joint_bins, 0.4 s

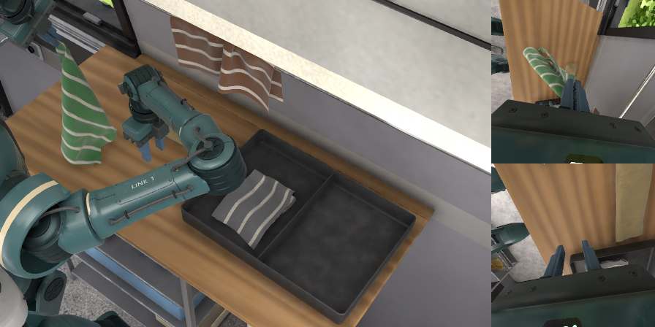R joints 109 39 -107 115 101 -79 -16, 397 -130 145, 0 0 -100, 100 -1 0, 33. L joints 145 37 -106 120 110 -81 -12, 385 114 350, 46 0 -89, 89 0 46, 3. Torso joints 381. Base. Camera -254 -878 1290, 50 38 -78, 60 -80 0

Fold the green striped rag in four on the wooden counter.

128 128 128 128 128 128 128 77 135 114 131 126 128 133 141 3 128 128 128 128
